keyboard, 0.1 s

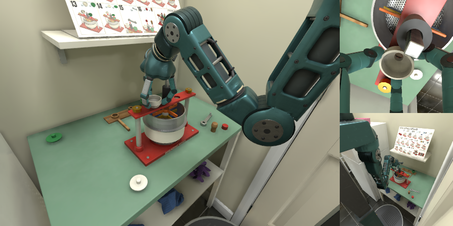R -37 242 458, -11 99 12, 55 16 -82, 44, tips 0 -29 152, 27 15 152, -28 16 152. Base. Camera 1237, 3 53 84, 100 -6 0

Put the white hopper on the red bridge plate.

> x2 thumb 0 -4 1 index 5 2 1 middle -5 2 1
